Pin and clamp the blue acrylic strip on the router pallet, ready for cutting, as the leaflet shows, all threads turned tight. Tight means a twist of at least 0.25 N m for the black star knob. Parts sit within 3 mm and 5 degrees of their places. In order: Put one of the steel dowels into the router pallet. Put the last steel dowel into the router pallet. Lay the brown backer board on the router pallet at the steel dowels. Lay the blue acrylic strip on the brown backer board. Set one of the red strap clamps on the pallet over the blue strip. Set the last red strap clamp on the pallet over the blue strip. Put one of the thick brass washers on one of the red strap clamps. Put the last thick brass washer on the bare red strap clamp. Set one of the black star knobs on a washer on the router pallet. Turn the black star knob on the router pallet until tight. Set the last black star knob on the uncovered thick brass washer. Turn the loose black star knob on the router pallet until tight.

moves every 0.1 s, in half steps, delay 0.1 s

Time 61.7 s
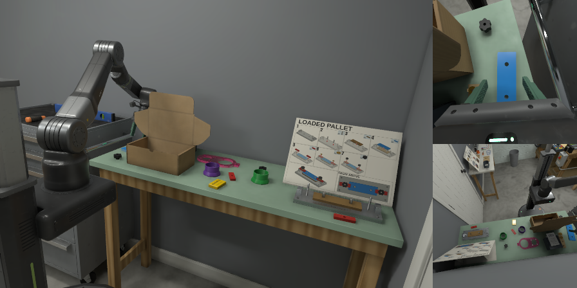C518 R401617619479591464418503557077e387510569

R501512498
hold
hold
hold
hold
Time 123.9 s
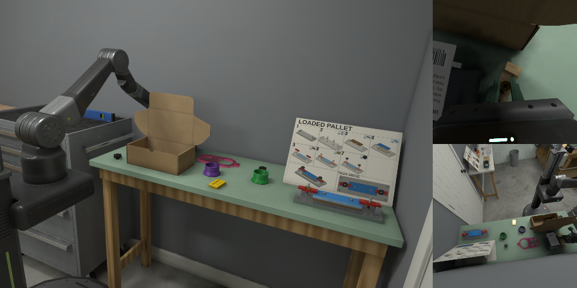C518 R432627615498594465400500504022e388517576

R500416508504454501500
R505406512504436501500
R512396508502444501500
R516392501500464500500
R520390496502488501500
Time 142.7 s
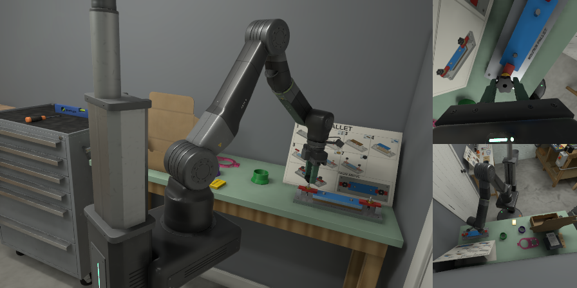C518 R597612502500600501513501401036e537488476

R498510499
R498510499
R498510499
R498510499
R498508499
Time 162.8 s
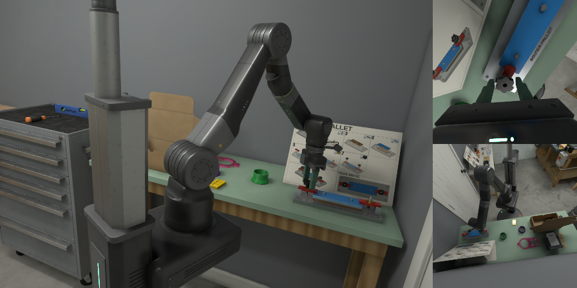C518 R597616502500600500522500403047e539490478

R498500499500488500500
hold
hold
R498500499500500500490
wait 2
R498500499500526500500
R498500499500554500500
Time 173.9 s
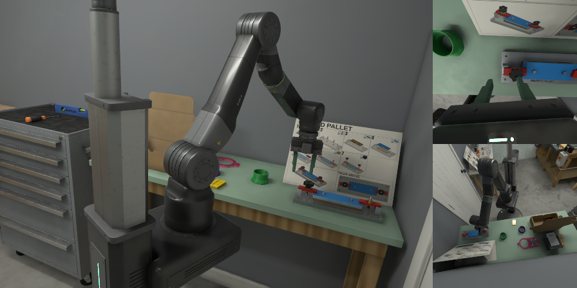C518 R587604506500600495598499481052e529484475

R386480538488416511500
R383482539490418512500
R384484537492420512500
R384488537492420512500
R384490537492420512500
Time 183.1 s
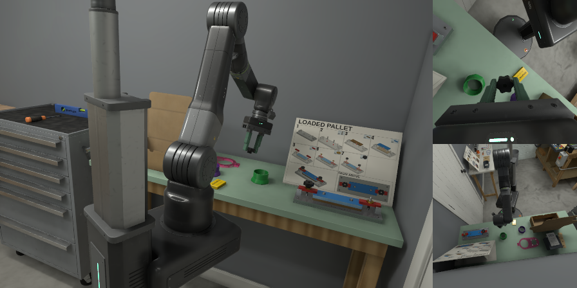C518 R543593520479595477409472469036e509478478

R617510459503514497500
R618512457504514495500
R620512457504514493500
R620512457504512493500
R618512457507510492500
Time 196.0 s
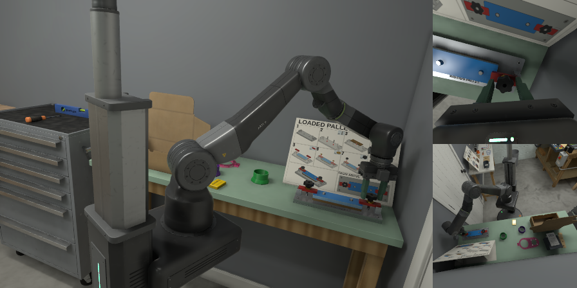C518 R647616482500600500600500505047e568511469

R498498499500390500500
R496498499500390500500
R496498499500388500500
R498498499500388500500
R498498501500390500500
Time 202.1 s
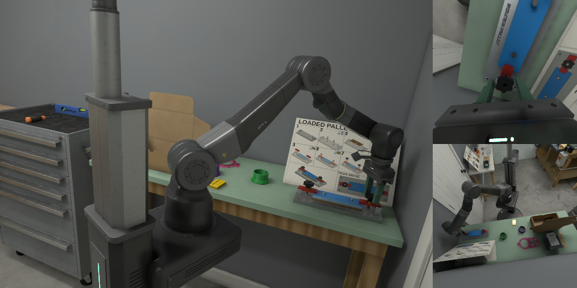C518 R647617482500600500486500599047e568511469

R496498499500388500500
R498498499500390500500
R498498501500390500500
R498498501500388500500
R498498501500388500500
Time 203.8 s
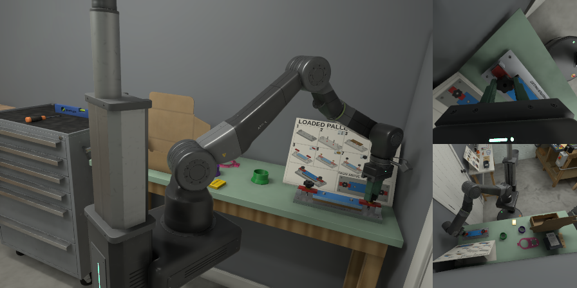C518 R647616482500600500414500450036e568511469

R498498501500582500500
R498498499501600498500
R498498499501610498500
R498498499500612500500
R498498501500612500500
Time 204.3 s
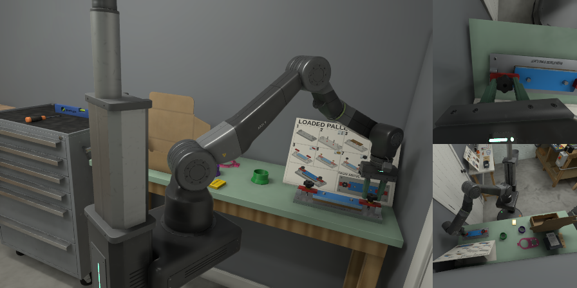C518 R647617482500600500409500542036e568511469

R498498501498610499500
R498498501498610499500
R498498501500612500500
R498498499500612500500
R498498499498612499500
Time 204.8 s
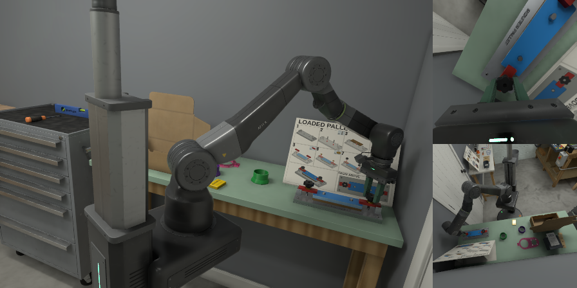C518 R647617482500600500480500598036e568511469

R498498501498612499500
R498498501498612499500
R498498501498610499500
R498498501500610500500
R498498501500612500500
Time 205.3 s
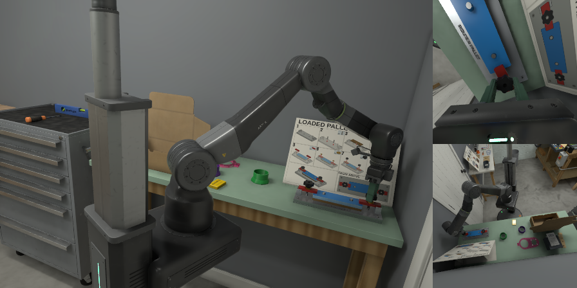C518 R647617482500600500574500568035e568511469

R498498501500612500500
R498498501500612500500
R498498501500612500500
R498498501500610500500
R498498501500608500512
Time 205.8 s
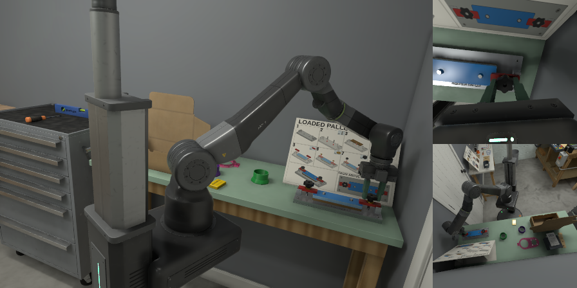C518 R647617482500600500595500470035e568511469

R498498501500590500500
R498498501500564500500
R498498501500512500500
R498498499500462500500
R498498499500422500500
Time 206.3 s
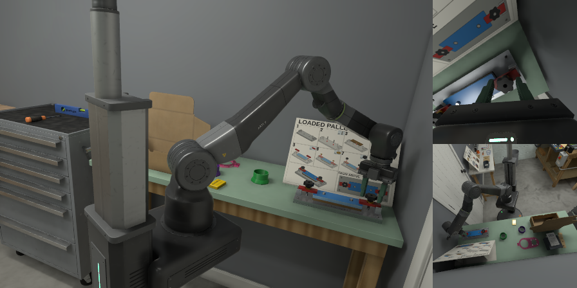C518 R647617482500600500574500433047e568511469

R496498499500400500500
R496498499500390500500
R498496499500388500500
R498498501500388500500
R498498501500388500500
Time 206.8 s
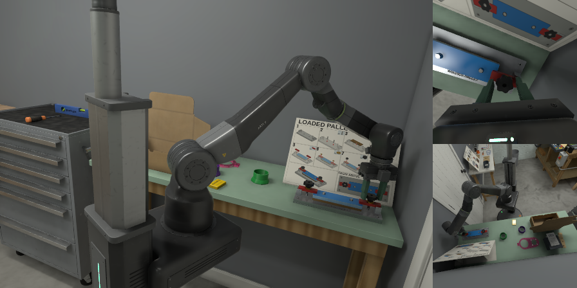C518 R647617482500600500599500515047e568511469

R496498499500388500500
R496498499500390500500
R498498499500390500500
R498498501500388500500
R498498501500388500500
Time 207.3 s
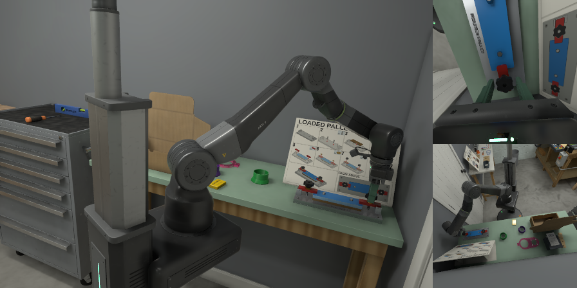C518 R647617482500600500537500593047e568511469

R498498501500390500500
R498498499500390500500
R498498499500388500500
R498498499500388500500
R498498499500388500500
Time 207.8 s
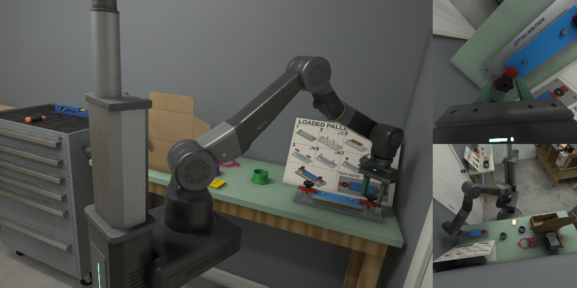C518 R647617482500600500439500579047e568511469

R496496499501390498500
R496496501501390498500
R498498501500388500500
R498500501500392500482
R498498499500410500500
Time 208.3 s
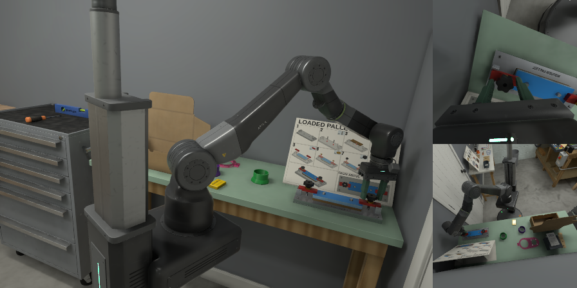C518 R647617482499600500401500488047e568511469

R498496499501432498500
R498498499501462498500
hold
hold
hold
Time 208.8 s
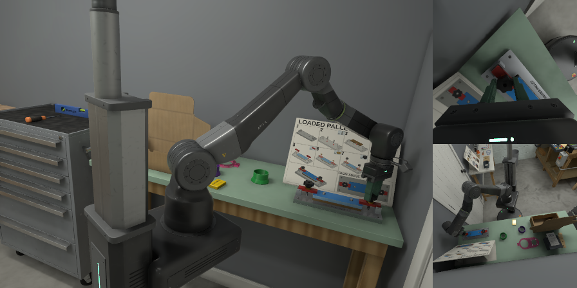C518 R647617482500600500414500448035e568511469

R498498499500500500490
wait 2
R498498499500526500500
R498498499500554500500
R498498499500582500500
R498498499498600499500
R498498499498608499500
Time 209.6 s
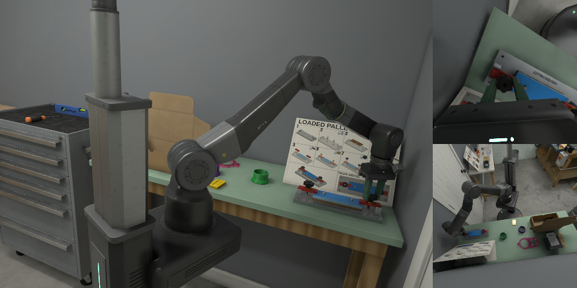C518 R647617482500600500400500492035e568511469

R498498499498612499500
R498498499498612499500
R498498499500612500500
R498498499500612500500
R498498499500610500500
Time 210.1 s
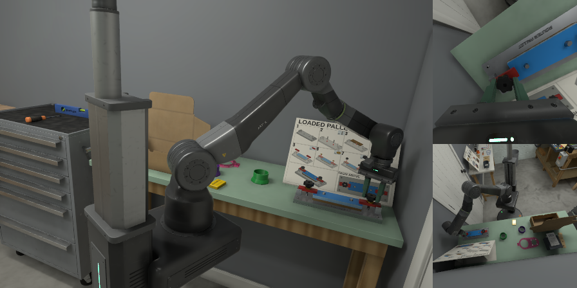C518 R647617482500600500442500582035e568511469

R498498501500610500500
R498498501500612500500
R498498501500612500500
R498498501500612500500
R498498501500612500500
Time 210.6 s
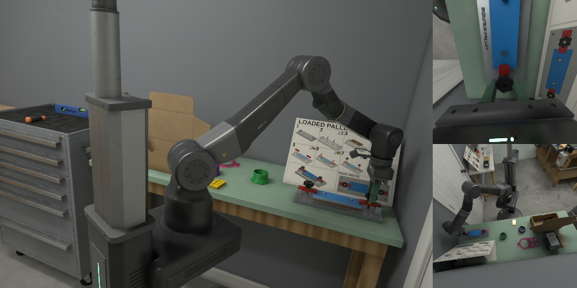C518 R647617482500600500541500591035e568511469

R498498501500612500500
R498498501500610500500
R498498501500610500500
R498498501500612500500
R498498501500612500500
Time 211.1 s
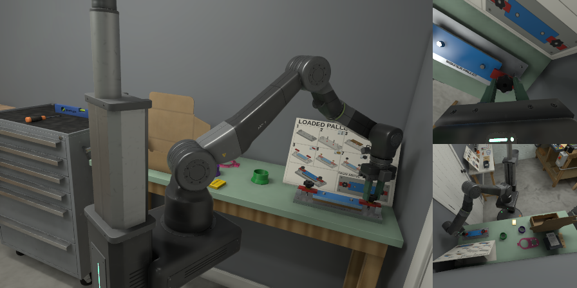C518 R647617482500600500599500512035e568511469

R498498501500612500500
R498498501500608500512
R498498501500590500500
R498498501500564500500
R498498501500512500500
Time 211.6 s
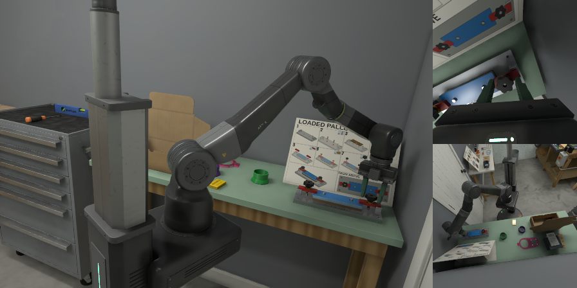C518 R647617482500600500569500428047e568511469

R498498499500462500500
R498498499500424500500
R498498499500400500500
R498498499500390500500
R496498499500390500500
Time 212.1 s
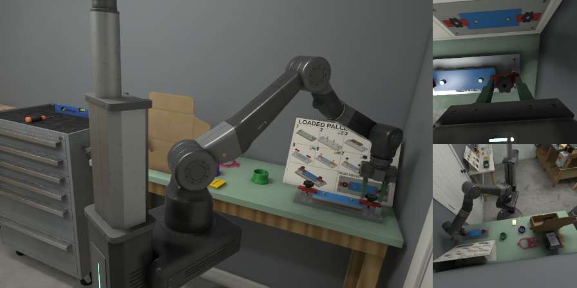C518 R647617482500600500596500474047e568511469

R496498501500390500500
R498498501500390500500
R498498499500390500500
R498498499500390500500
R496498499500390500500
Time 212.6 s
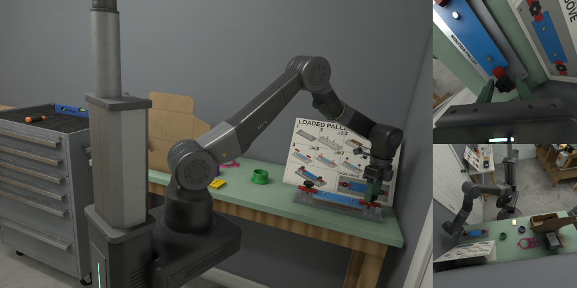C518 R647617482500600500572500569047e568511469

R496498501500390500500
R498498501500390500500
R498498499500390500500
R498498499500390500500
R496498499500390500500
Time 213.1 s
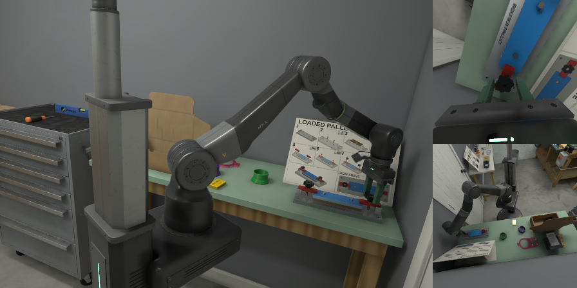C518 R647617482500600500469500595047e568511469

R496498501500390500500
R498498501498390499500
R498496499498390499500
R498498499500390500500
R498498499500390500500
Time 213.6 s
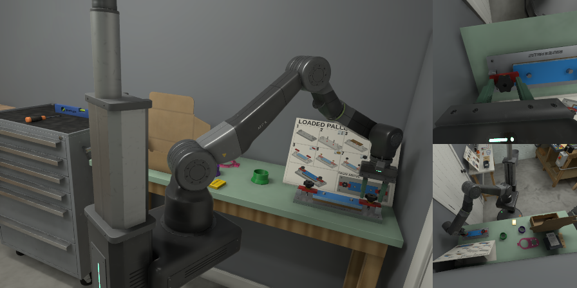C518 R647617482500600500405500532047e568511469

R498498501500392500482
R498498501500410500500
R498498499500434500500
R498498499500464500500
R498498499501486498500
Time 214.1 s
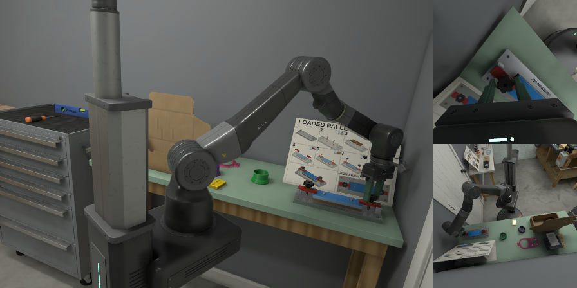C518 R647617482499600500411499454036e568511469

R498498501501498498500
hold
hold
R498498501500500500490
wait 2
R498498499500526500500
R498498499500554500500
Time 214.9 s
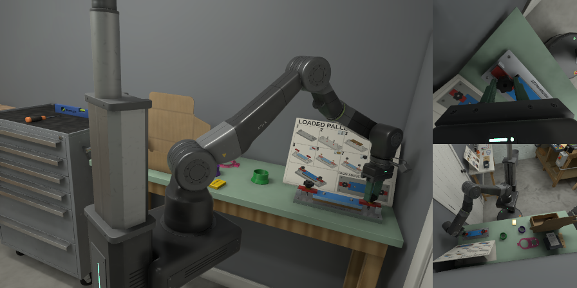C518 R647617482500600500412500452036e568511469

R498498501501578498500
R498496501501598498500
R498498501501606498500
R498498501501608498500
R498498501501608498500
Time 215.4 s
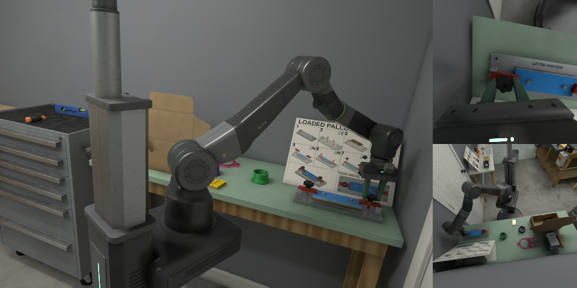C518 R647617482500600500403500525035e568511469

R498498501501610498500
R498496499500610500500
R498496499500608500500
R498496501498608499500
R498496501498608499500
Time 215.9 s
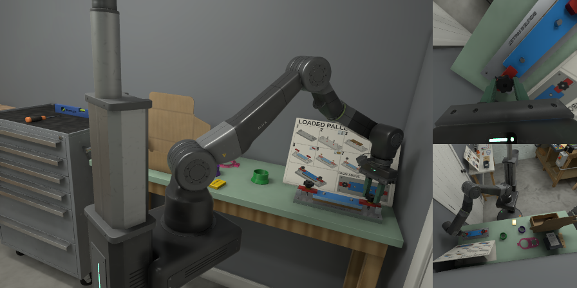C518 R647617482500600500470500595035e568511469

R498496501498608499500
R498498501498610499500
R498496501498610499500
R498496501498608499500
R498496501498608499500
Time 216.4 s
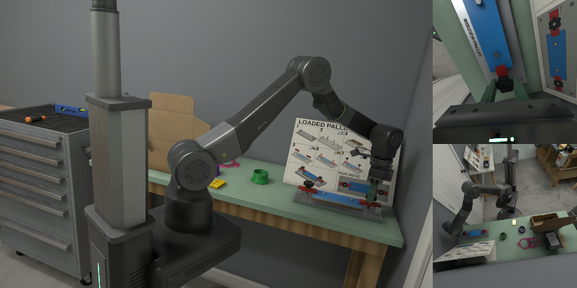C518 R647617482500600500572500569035e568511469

R498496501500608500500
R498496501500608500500
R498496501500606500500
R498496501500596500500
R498496501500584500500
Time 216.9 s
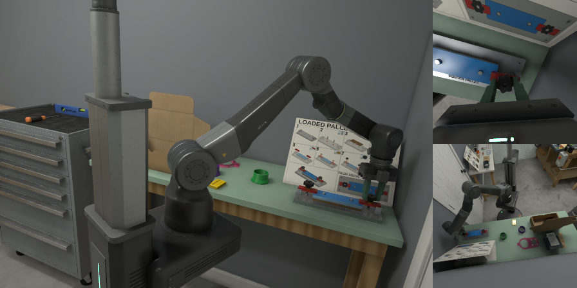C518 R647617482500600500599500487035e568511469

R498496499500574500500
R498498499500568500500
R498498499500558500500
R498498499500548500500
R496498499500530500500
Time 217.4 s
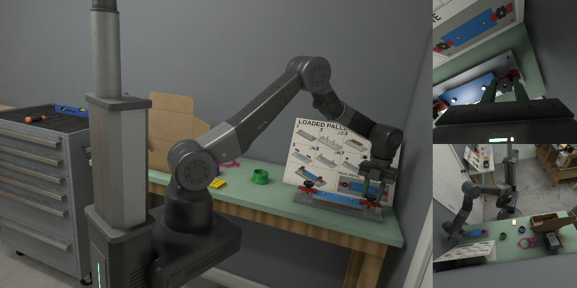C518 R647617482500600500568500427035e568511469

hold
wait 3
R496498499500504500517
hold
hold
hold
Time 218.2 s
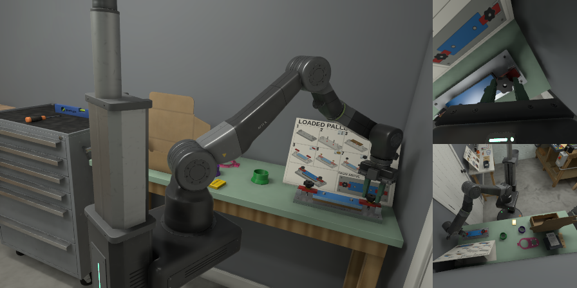C518 R647617482500600500562500421035e568511469

hold
R498498501
hold
hold
hold
R498464499
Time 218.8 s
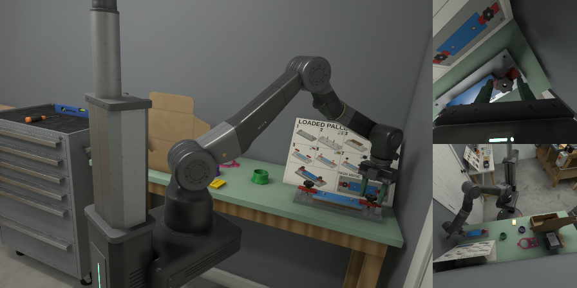C518 R647617482500600500561500421052e568511469

R491434501503498497511
R460428507523486486500
R424440510543474476518
R398448511545472468500
R390458510538474464500
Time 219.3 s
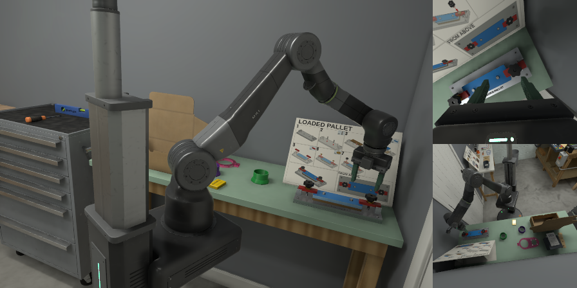C518 R637603483511597521571507430070e556496462

R401468509527480466500
R419474504515486471500
R453484502507492483500
R483494501
hold
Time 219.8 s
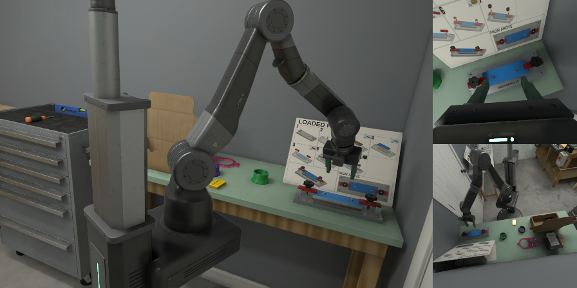C518 R617596485530587540581500441070e533480454

R500500500500500500500
hold
hold
hold
hold
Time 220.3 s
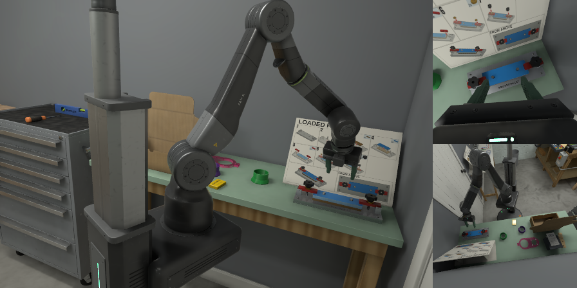C518 R617596485530587540581500441070e533480454

hold
hold
hold
hold
hold
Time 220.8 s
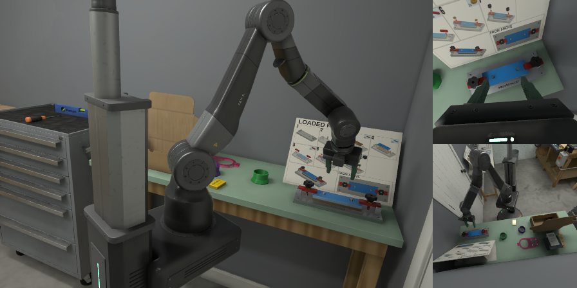C518 R617596485530587540581500441070e533480454

done
